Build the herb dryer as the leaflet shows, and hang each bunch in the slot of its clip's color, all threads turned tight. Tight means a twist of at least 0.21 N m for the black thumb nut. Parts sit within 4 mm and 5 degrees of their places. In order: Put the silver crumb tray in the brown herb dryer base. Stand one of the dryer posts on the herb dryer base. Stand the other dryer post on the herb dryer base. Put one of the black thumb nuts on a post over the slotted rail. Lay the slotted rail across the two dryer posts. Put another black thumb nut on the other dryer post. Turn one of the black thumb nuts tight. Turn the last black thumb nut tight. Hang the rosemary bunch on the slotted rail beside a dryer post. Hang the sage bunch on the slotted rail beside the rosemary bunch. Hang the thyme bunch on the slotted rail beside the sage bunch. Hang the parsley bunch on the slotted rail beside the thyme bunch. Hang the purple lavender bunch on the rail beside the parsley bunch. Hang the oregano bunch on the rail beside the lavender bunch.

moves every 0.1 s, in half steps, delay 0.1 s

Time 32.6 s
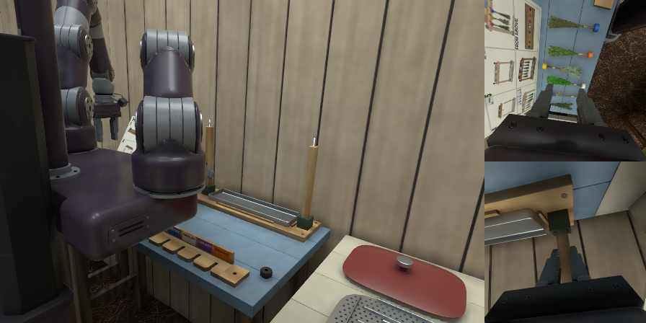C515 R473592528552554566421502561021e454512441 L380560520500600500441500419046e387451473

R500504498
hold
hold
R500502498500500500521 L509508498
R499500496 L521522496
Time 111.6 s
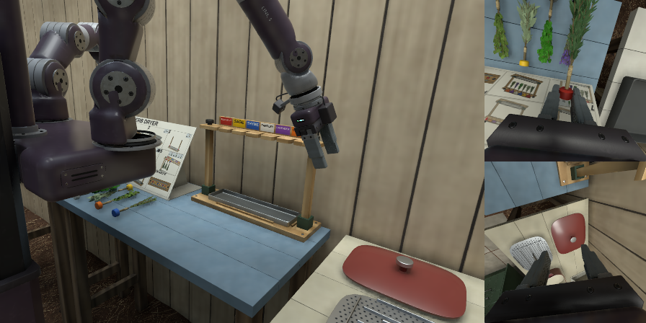C515 R550543417543590507556468576060e477442405 L371581561492599490419499558025e371472524

L607438445501500496500
L610444443506500493500
L612448441517500485500
L612452441532500476500
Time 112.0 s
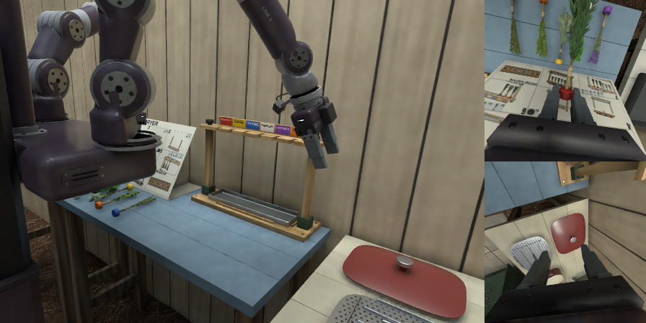C515 R551543417543590506556468576060e477442405 L395568550495600495419499558025e383459512

L614454440544500466500
L617454438549502459500
L603456444548502463500
L579464453543500468500
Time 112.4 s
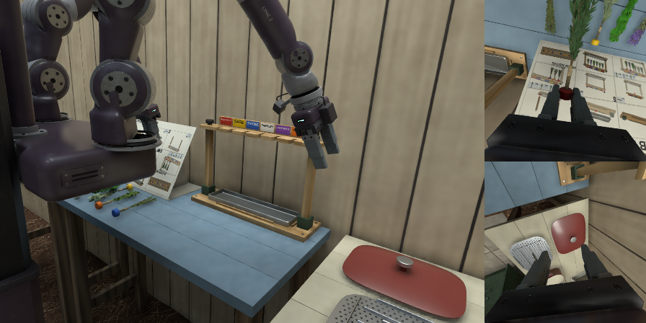C515 R551543416543590507556468576060e477442405 L420559537520594527419500559025e388446492

L572468460541500472500e478524408
Re500502500 L579464455543500468500e510510443
Re498502500 L597456444551502461500e546506463
Re498504500 L612452433558504457500e581520464
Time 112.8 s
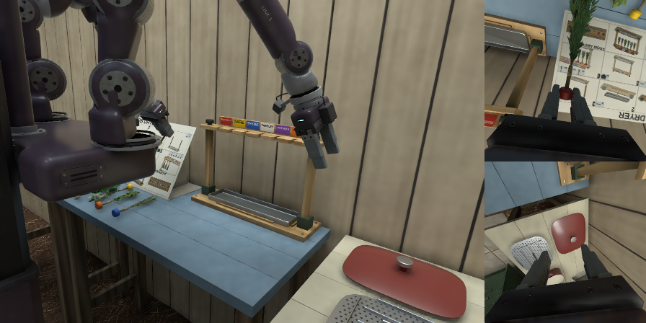C515 R550543416543590507556468576060e477442405 L436552527538574556418499557025e388448474

L613450429560504457500e597542455
Re502498500 L606452432553502462500
L598458441545502468500
L587466457536502475500
